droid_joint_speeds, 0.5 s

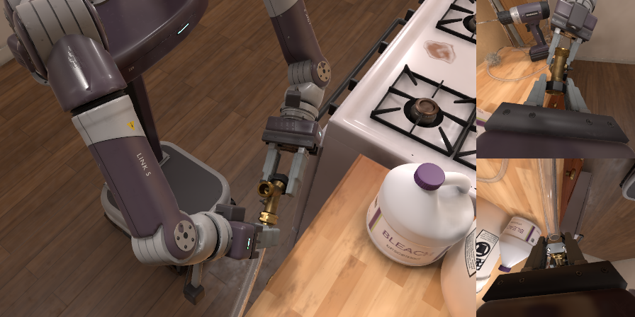R joints 22 55 -1 80 -128 -59 18, 586 -234 126, 26 63 -73, -89 -14 -44, 37. L joints -18 33 54 52 -74 -51 -155, 563 -148 144, 32 -89 -34, -93 -22 -28, 37. Torso joints 782. Camera 725 -487 777, -33 45 -83, 80 60 0

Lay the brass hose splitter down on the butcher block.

[0.11, -0.19, 0.27, 0.36, 0.88, 0.13, -1.03, 1.00, -0.01, 0.01, -0.08, 0.11, 0.05, 0.00, 0.46, 0.71, 0.000]
